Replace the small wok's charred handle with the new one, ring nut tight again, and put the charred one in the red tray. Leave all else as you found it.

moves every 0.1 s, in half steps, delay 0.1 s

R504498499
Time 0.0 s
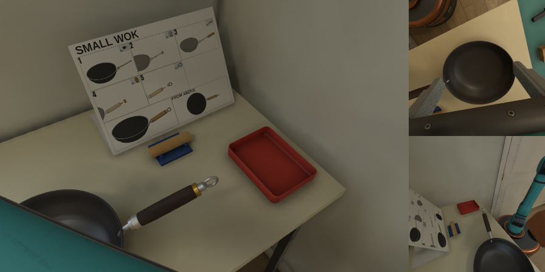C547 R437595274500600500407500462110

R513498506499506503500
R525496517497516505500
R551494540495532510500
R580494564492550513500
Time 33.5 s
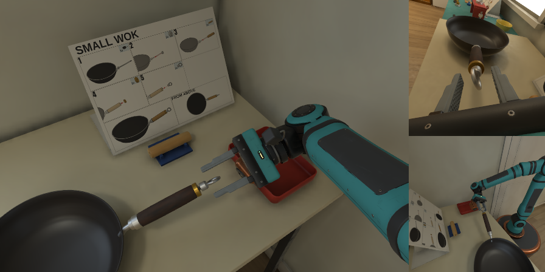C547 R506628332412534467457471586046

R499498498384544456500
R499498498384544456500
R501498497382544457500
R501498497382544457500
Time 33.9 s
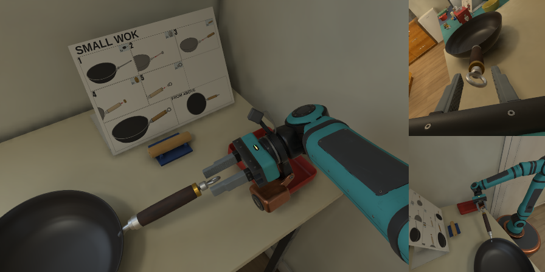C547 R506628332412534467484545588046

R499498498382544457500
R499498498384544456500
R499498498384544456500
R499498498391542458500
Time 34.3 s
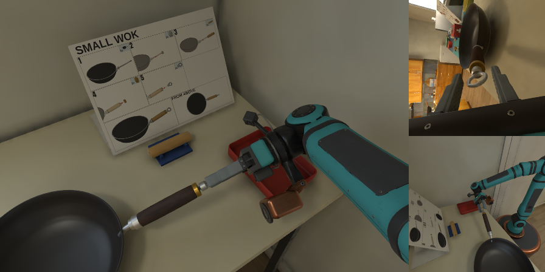C547 R506628332412534467521591536046

R499498498423528471500
R499498498460514486500
hold
R501498497
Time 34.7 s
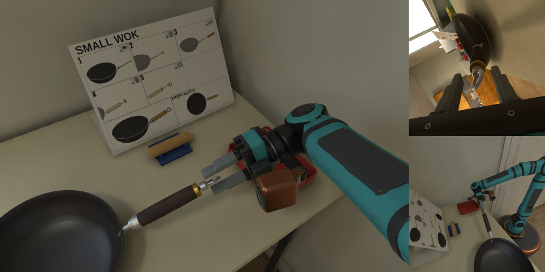C547 R506628332412534466539592491046

hold
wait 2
R499498498502500499460
R499498498502500499460
R499498498500500500464
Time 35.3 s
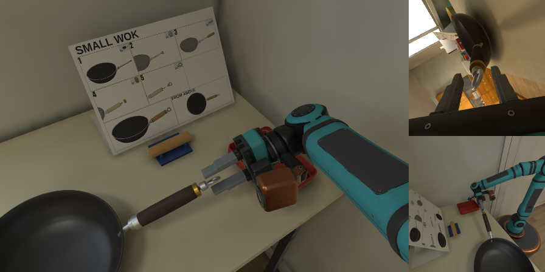C547 R506628332412534466539592491025

hold
hold
hold
R499496498519494506500
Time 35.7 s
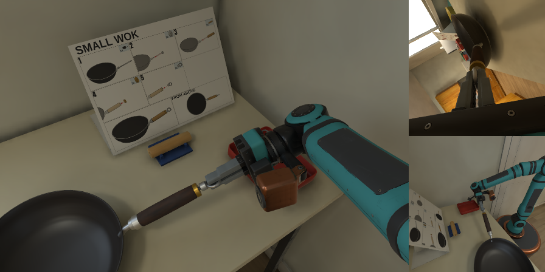C547 R506628332412534466539592491006

R499496498551482519500
R499496498578470531500
R501498497592464535500
R501498497596464536500
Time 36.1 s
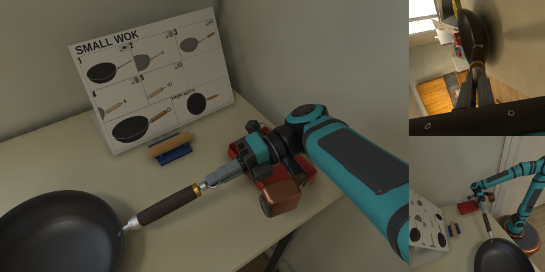C547 R506628332412534466523592531006

R501498497597464537500
R499498498597464537500
R500498500596464536500
R500498500601462538500
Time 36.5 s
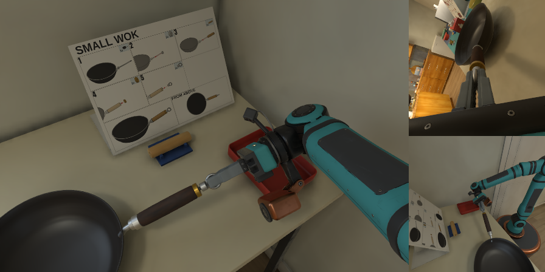C547 R506628332412534466493560579006

R499498498611458541500
R501498497618456543500
R501498497621456546500
R501498497621456546500
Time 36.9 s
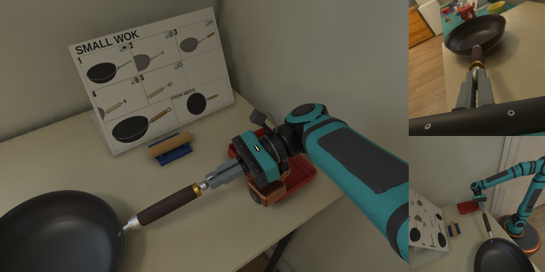C547 R506628332412534466461492592006

R499498498621454546500
R499498498622454544500
R499498498622454544500
R502498499599464537500
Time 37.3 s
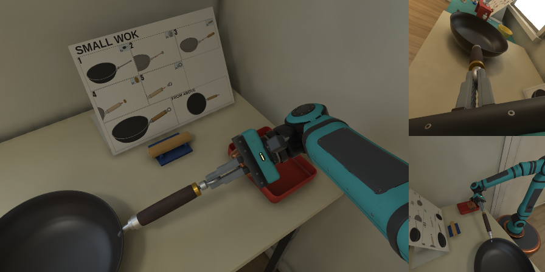C547 R506628332412534466453425547006

R504496499561478524500
hold
hold
hold
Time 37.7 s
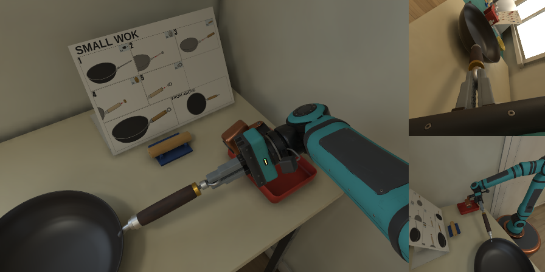C547 R507627332412534467458411520006

hold
R507496502
R516492505499500498500
R530492509500500494500
R540496508502500487500
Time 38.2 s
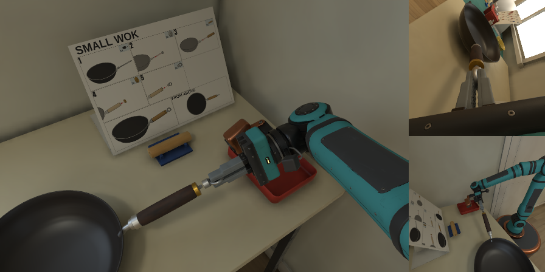C547 R509627333412535467457412521006

R546512504505502471500
R548530499508506455500
R546546493510508440500
R545556489511510431500
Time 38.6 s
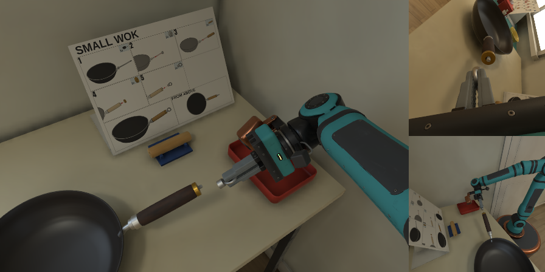C547 R517631334421555471439423519006

R547558489513512426500
R549558490517514425500
R549556490520516426500
R549556490520516428500
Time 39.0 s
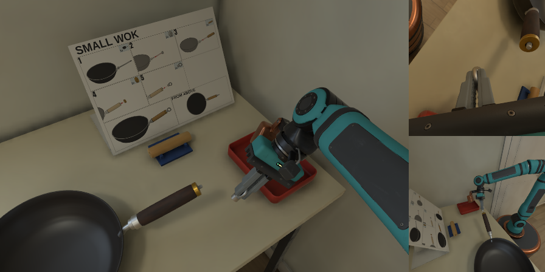C547 R526642332451585482414454520006

R549554490520516428500
R550552492522516432500
R542548492518514441500
R532544494516512454500
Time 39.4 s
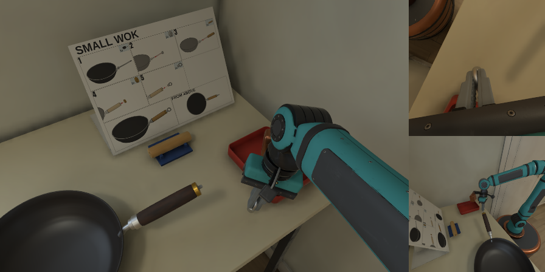C547 R534651331487599496404489526006

R520540496510506472500
R509536497
R503528497
R501520497
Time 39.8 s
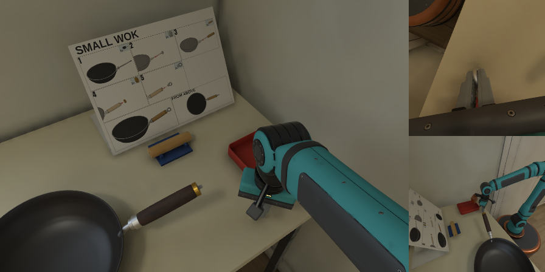C547 R537658331499600500404499528006

R499510498502500499500
hold
hold
hold
